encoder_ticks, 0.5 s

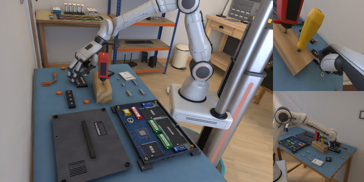R joints 2 20 102 33 45 -90, 671 95 818, 1 1 -100, 71 70 1, 17, tips 49 114 131, 30 154 175, 6 150 176, -13 47 96, -28 48 88. Torso joints 356. Base. Camera 361 1015 1345, 3 -85 -52, -99 -11 13
2069,2280,3207,2429,2562,1029,17,49,114,131,30,154,175,6,150,176,-13,47,96,-28,48,88,356,0,0,2048

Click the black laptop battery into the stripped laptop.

2072,2263,3219,2413,2573,1036,11,49,114,130,31,153,176,4,142,182,-14,46,96,-26,48,88,356,0,0,2048
